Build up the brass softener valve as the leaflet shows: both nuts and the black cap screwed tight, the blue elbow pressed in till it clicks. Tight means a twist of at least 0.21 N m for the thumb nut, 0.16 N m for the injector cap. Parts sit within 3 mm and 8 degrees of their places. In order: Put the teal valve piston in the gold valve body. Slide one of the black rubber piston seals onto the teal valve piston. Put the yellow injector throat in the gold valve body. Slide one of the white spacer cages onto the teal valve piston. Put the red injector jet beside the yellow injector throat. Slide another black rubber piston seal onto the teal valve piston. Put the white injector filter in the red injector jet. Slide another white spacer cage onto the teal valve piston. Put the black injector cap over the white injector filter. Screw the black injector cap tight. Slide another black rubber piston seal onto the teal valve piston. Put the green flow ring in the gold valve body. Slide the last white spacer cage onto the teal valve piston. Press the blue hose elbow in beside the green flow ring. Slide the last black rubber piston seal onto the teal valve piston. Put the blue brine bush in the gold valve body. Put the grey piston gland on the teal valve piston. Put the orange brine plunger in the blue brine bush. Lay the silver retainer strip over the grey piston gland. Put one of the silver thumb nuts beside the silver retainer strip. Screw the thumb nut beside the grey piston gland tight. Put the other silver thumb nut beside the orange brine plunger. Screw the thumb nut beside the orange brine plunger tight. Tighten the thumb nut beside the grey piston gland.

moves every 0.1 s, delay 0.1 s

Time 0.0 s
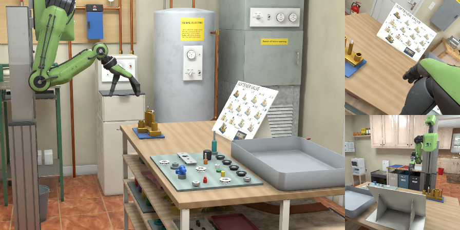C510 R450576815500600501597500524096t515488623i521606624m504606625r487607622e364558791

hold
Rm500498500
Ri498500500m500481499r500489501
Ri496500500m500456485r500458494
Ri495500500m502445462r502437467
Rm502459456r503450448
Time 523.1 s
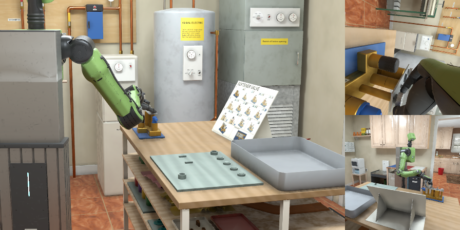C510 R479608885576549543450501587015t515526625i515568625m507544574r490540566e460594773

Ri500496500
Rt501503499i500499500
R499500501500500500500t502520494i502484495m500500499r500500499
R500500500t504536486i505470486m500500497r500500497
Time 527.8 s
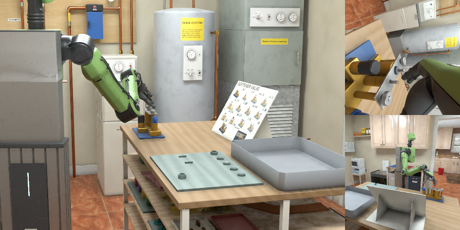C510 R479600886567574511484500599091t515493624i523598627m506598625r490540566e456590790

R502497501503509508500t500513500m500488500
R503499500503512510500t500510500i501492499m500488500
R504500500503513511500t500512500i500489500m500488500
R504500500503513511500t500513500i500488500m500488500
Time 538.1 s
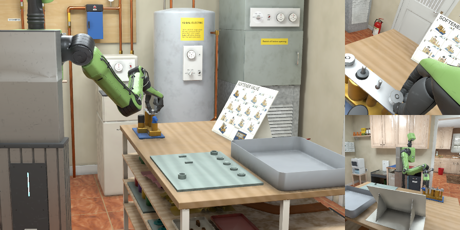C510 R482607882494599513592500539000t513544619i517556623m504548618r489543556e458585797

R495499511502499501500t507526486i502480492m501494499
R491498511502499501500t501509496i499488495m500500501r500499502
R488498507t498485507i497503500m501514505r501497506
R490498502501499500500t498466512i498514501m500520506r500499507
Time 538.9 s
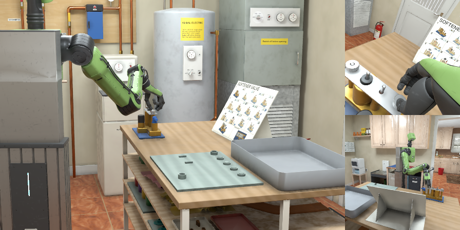C510 R481605886494598516592499540022t515537620i524573625m507575625r490541566e457584799

R500508497t500468504i500499500
Rt500470503m500498500
Rt500491501
R500500500500500500500t500510500
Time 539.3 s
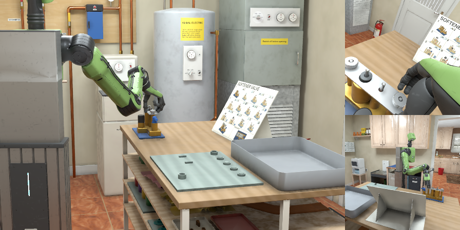C510 R480607886493599515592500540051t515507624i524572625m506572625r490541566e457585798

Rt500514500
Rt500511500
hold
hold
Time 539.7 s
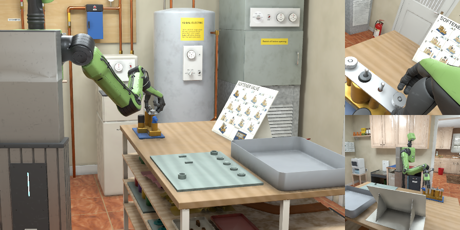C510 R481607885493599515592500539037t515520625i524572625m506572625r490541566e457585798

hold
R499500501
R498500501
hold
R499499500500500500500
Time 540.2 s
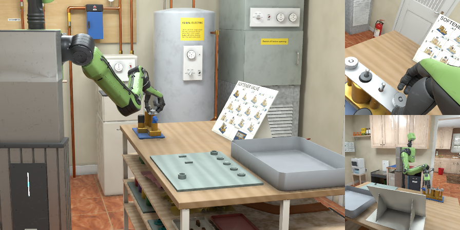C510 R480607886493599515592500540036t515522625i524572625m506572625r490541566e457585798

R500500500
hold
R500500500499498499500t500503499m500499500
R499500501497495498500t500511498i499496500m500496499r500500498
R499500502494492497500t500504499i500499500m500499500r500499500
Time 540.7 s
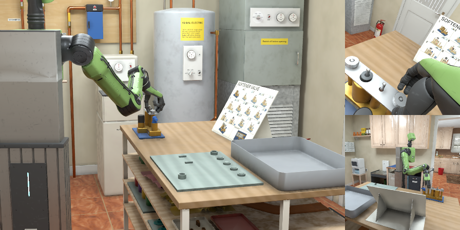C510 R480607886494599513590500543031t515525624i524571625m506571625r490541566e457584799

R499500502492489496500t501510498i500495499m500495499r500500498
R499499502492486495500t500496501i500500501m500501501r500500501
R499499501492485494500t500495501i500501501
R499500501492485494500t499494501
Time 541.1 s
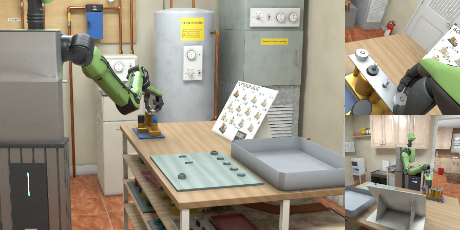C510 R480607886498600502582500557028t516526624i523569625m506569625r490540565e456584801

R499500501492485494500t499497500
R498500502493485494500t499500500
R498500502494485494500t500501500
R498500501495485493500
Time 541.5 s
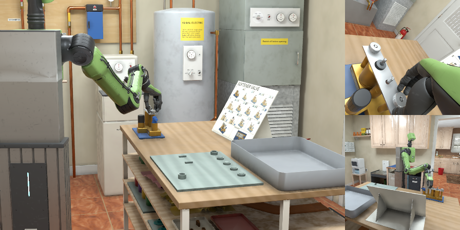C510 R480607886509599491566501575033t515523625i523570626m506571626r490540566e455583802

R498500500495484493500
R498501500495484492500
R498500500495485492500
R497500500496485492500
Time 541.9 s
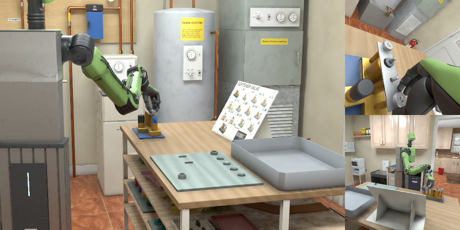C510 R480607886523596487546501589032t515523625i523571626m506571626r490540566e454584801

R497501500496485492500
R498501500497485491500
R498501499497485491500
R498501499497485491500
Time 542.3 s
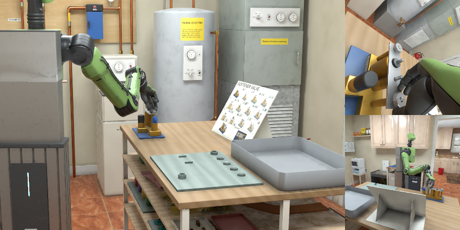C510 R480607886536592489528500596032t515523625i523570626m506571626r490540566e454585800

R497502500498485491500
R497502500499486490500i501500499
R498502499499486490500
R498502499499488491500
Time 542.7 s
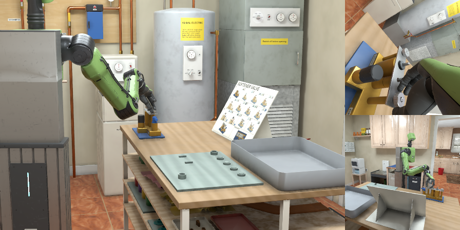C510 R479607886551586496507500600032t515523625i523569625m506571626r490540566e454588796

R498502499499491493500i501501500
R499502499500494496500
hold
Ri501501501
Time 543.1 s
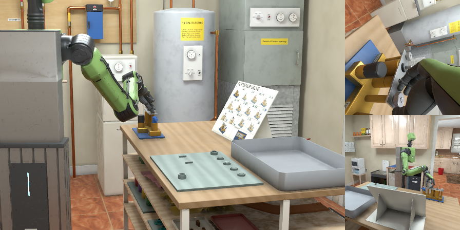C510 R479607886559581503495500600032t515523625i524570625m506571626r490540566e455590792

hold
hold
R500502501499504504500i501502501
R500503501499507506500t500505500i500497501m500495500
R500503501499506505500t500506500i500495500m500494500
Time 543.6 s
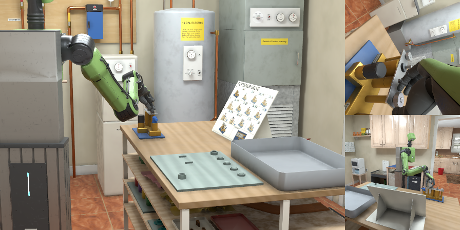C510 R479606886556583500499500600030t515524625i524569626m506570626r490540566e454589794

Ri500494500m500494500
Rt500500499i500493500m500494500
Ri500494500m500497500
Ri500493499m500499499
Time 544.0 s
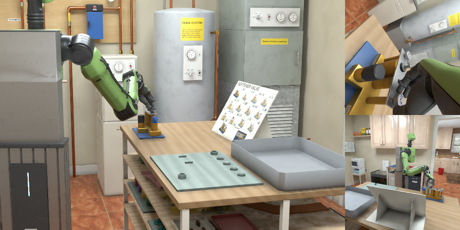C510 R479606886554584499501500600024t515525624i523564626m506564626r490540566e454589794

Rt502519496i499491497m500492496r500500499
Rt504535487i498484493m499484492r500500497
Rt506546478i497478490m499479489
Rm499480490r500500497
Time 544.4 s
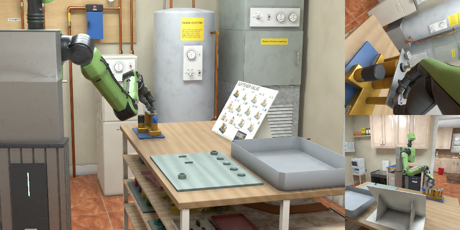C510 R479606886554584499501500600019t515528624i523562625m506562624r490540564e454589794

R501504500500504503500r500500497
R504504499501520514500
R507503500503534523500r500501497
R506504500501527517500
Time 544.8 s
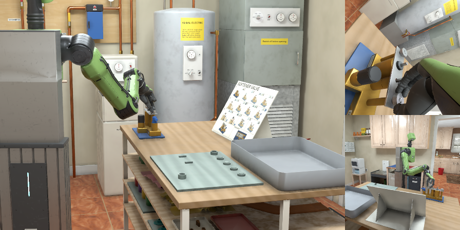C510 R479606886543590493519498598018t512529624i525561625m510563625r490540561e454588796

R505506498499512507500t510534482r500501497
R504506496
Rr500501498
Rr500501498
R502506496499501501500
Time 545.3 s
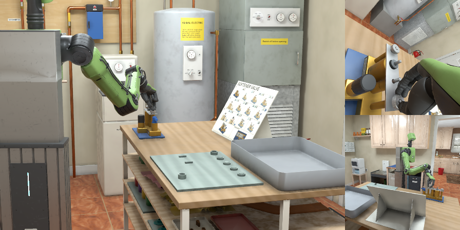C510 R479606887532594488535500594009t508536622i525558624m511562624r490542557e454585801

R501506496t511534482r500501499
Rt510525489i497489495m495485493r500500502
Rt507504499i499501499m496497498r500498506
R502506497t507489503i501510501m498506501r500498506
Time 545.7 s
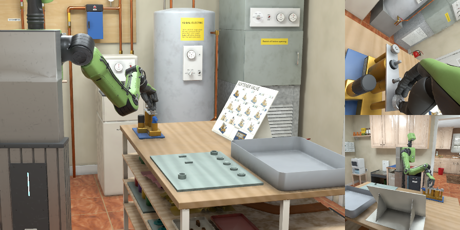C510 R479606887532594489535499594009t508537622i525559624m509562624r490543557e454585800

R502506497t508485503i500511501m499508501r500499506
R501506499t508482503i499510501m499509501r500499505
Rt508480503i498505500m498504500
Rt508478504i499500500m499501500
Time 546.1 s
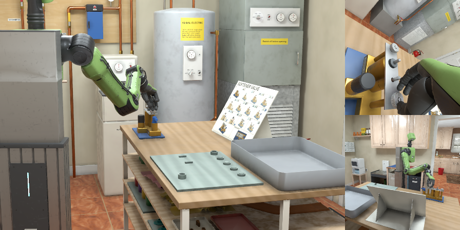C510 R480605887531594488535500594024t511533621i524572626m506572625r490540565e454585801

Rt509479504m500499500
Rt504491501
Rt497505500
Rt496509499
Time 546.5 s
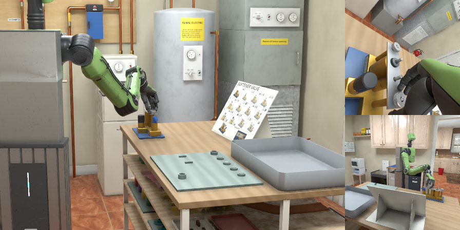C510 R480607886531594488536500593040t518516625i523571625m506571625r490540566e454585800

hold
hold
Rt499498501i500505501m499496498
Rt499487502i499516502m499483487
Rt499474501i496526501m499475469
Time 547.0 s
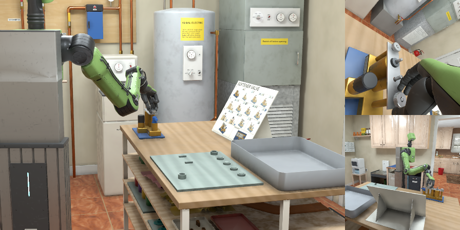C510 R479607886531594488536500593034t515521625i523572626m506568624r490540566e454585800

Rt500471498i494531498m500480459
Rt501478496i496523496m500480461
Ri496510497m501499482
Rt500496499m501499491
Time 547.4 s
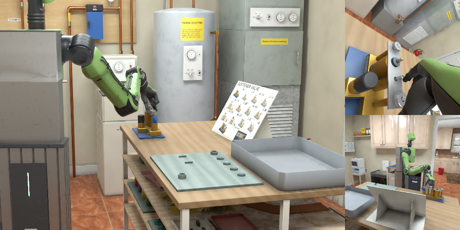C510 R479607886531594488536501593069t515490624i517604625m505544581r490540566e454585800

hold
R500500500
Rt500509501i500496501
R500496497501497497500t500511501i500489501
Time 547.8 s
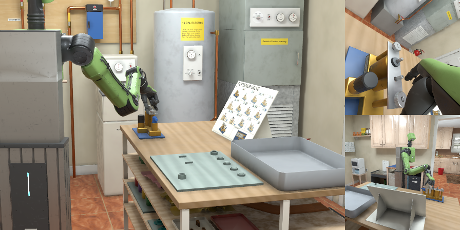C510 R479607886531594487536501593071t515488623i515605624m506544574r490540566e454585800

R501492495502494494500t500513501i500489501
R504491493503491491500t500513500i500487500
R506492491503489489500t500513500i500487500
R508495490503488487500t500513500i500487500
